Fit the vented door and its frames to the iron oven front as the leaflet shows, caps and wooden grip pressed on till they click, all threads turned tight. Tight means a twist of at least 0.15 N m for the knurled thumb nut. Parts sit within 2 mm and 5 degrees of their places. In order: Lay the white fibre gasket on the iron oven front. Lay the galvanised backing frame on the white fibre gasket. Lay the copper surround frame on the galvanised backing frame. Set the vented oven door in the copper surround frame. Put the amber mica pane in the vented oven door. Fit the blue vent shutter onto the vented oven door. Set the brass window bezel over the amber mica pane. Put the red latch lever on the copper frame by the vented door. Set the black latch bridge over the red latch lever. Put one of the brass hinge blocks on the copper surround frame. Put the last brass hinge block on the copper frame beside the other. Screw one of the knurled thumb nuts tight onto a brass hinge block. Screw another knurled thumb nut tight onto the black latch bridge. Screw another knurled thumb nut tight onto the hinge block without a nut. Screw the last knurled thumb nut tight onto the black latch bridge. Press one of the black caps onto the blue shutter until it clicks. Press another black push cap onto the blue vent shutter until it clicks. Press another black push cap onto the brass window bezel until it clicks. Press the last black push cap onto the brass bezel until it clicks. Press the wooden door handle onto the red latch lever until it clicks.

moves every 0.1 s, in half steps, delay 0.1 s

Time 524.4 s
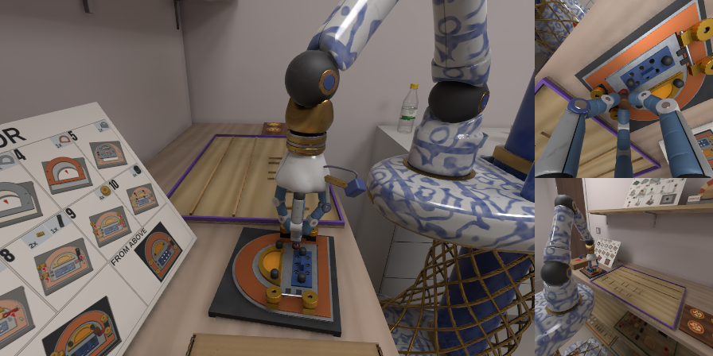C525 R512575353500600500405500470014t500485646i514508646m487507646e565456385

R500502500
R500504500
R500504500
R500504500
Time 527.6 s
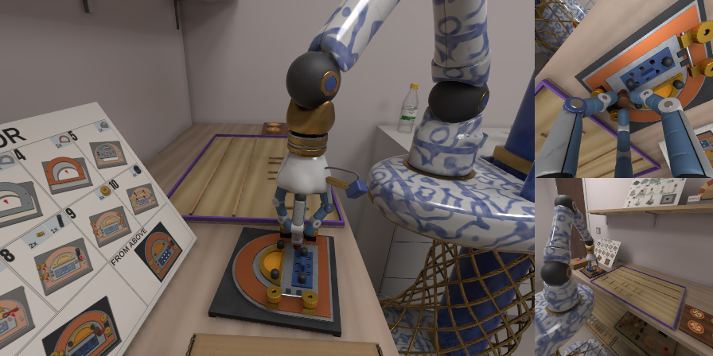C525 R513575353499600500405500470022t500481646i517509647m483509646e566456385

R500490500
R500494500
hold
hold
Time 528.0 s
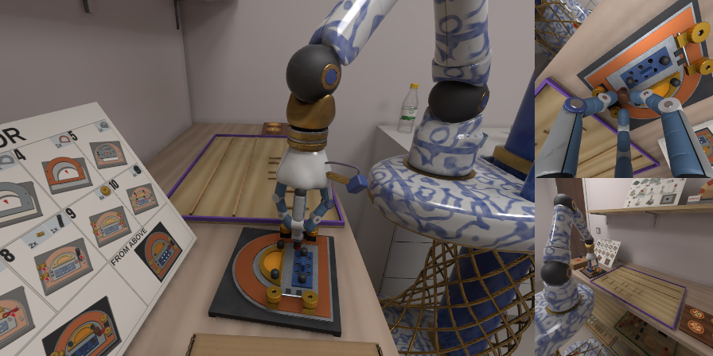C525 R513573353500600500405500470022t500481646i517509647m483509646e567455385

Rt500505500i495498500m504498500
hold
Ri495497500m504498500
Rt500505500i495497499m504498500
Ri495497499m504498500
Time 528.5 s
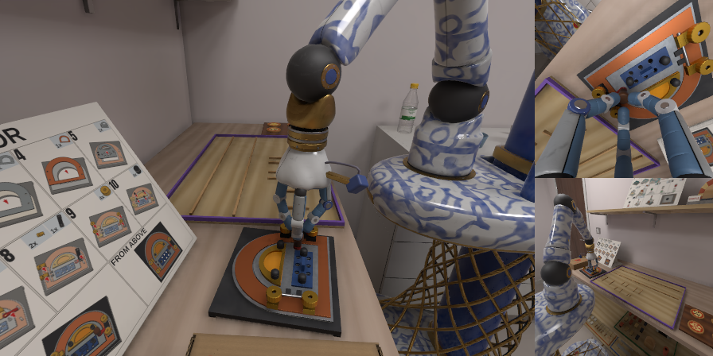C525 R513573353500600500405500470013t500486646i512507647m487507647e567455385

Rt500505500i495497500m504498500
Rt500505500i496498500m505497500
Rt500505500i496498500m505497500
Rt500505500i496498500m505497500
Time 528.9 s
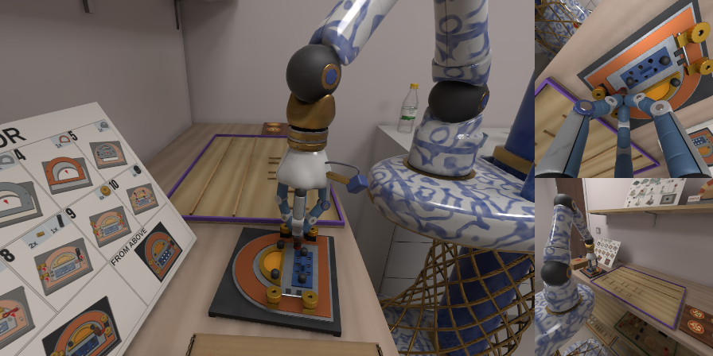C525 R513573353500600500405500470002t500492647i507504647m491505647e567455385

Rt500502499i497498499m503499499
Rt500505498i494496497m506497497
Ri493496496m507496496
R500502502
R500506502t500505498
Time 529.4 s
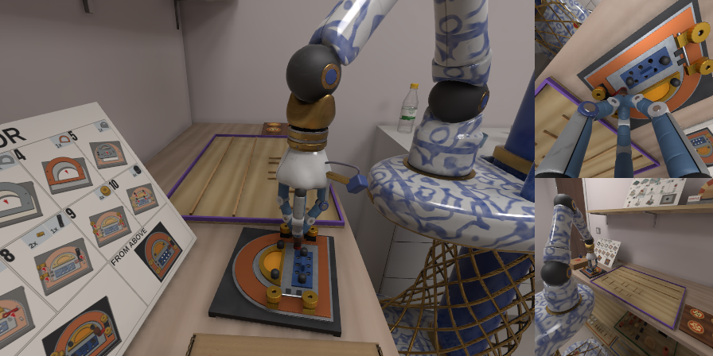C525 R513573353500600500405500470000t500493647i506504647m493504647e567455385

R500508500
R500510500i494496497
R500514500t500506497i492495496m508496496
R500518500t500507496i491495495m509495495
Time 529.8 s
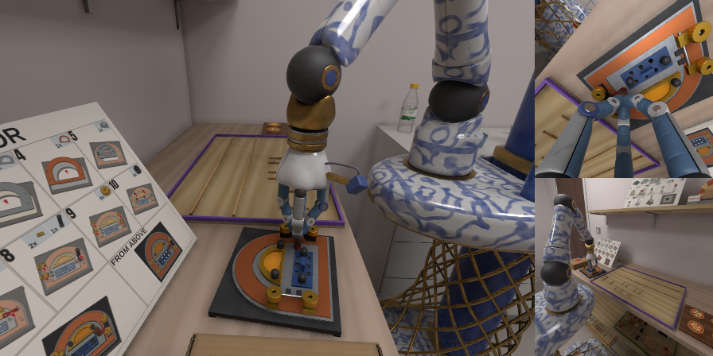C525 R513573353499600500405499470000t500493647i506504647m493504647e566456385

R500520500
R500522500
R500524500
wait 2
R502514500t500517491i480489486m520489486
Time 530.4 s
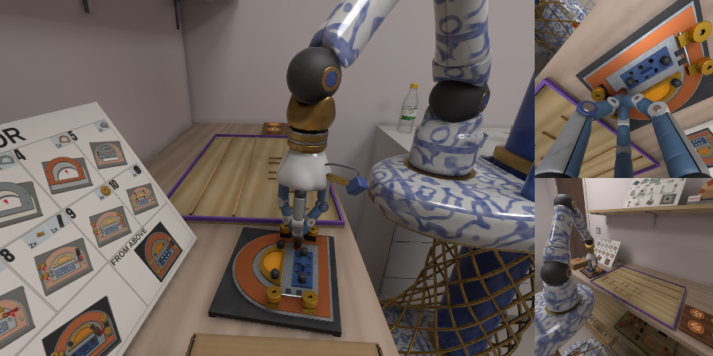C525 R513574353499600500405499470000t500492647i506503647m493503647e566456385

R502502500t500529480i466481469m533481469
R500486500t500538467i458475448m542476449
R500466502t500536468i459476449m541477450
R500444502t500525479i469481467m531482467
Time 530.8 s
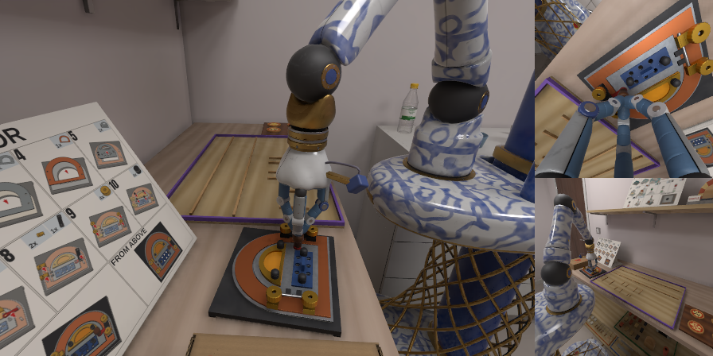C525 R513570353500600500405500470000t500495646i504503646m495503646e568455386

R502430502t500499495i495496491m505497491
R500422502t500479501i517509500m484509500
R500424502t500479502i520511502m482512502
R500440500t500482503
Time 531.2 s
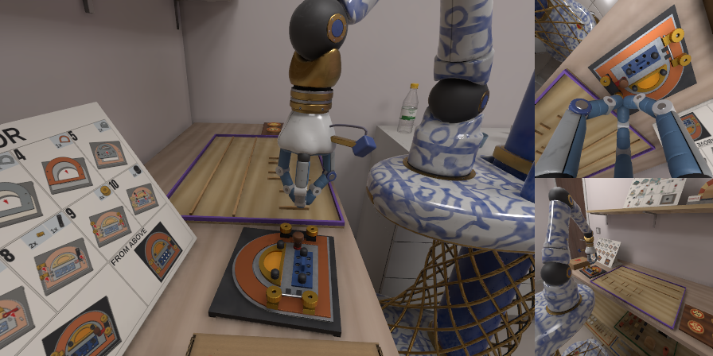C525 R513555353499600500405499470020t500480646i515508645m485508645e574450391

R500456500i510506502
R500478500
R500492500500502500500i501501500
Rm499500500
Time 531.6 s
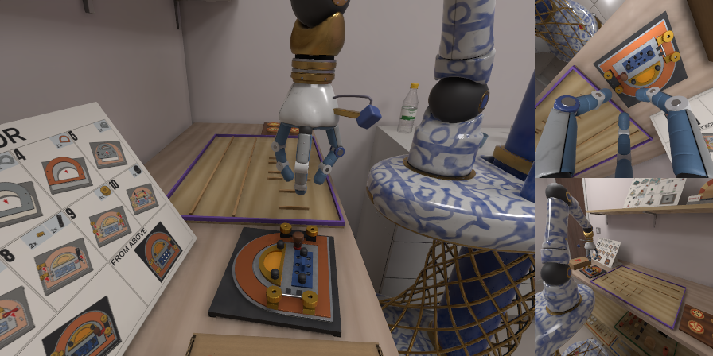C525 R513549353500600500405500470039t500472647i524514647m477514647e576449392

hold
hold
hold
hold
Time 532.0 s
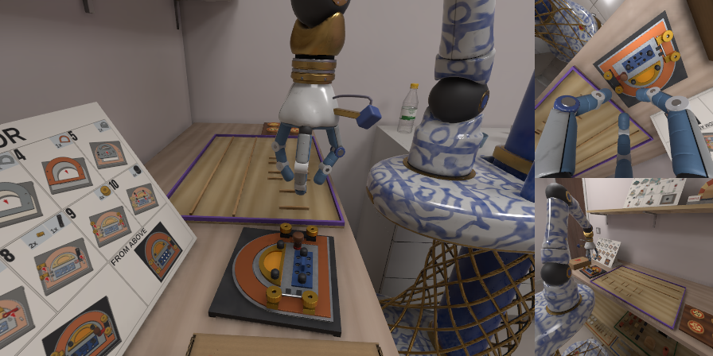C525 R513550353500600500404500471040t500472647i524514647m476514647e576449392

hold
hold
hold
hold
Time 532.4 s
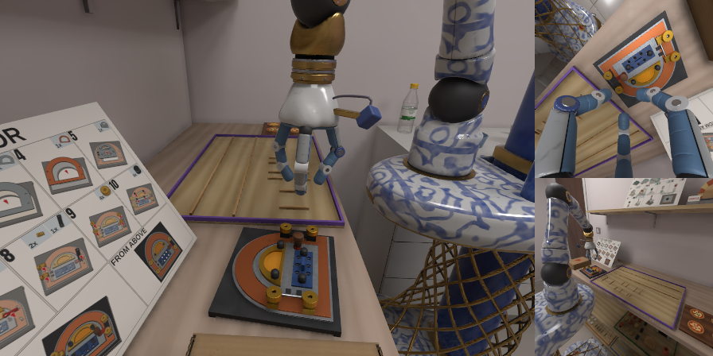C525 R513550353500600500404500471040t500472647i524514647m476514647e576449392

done
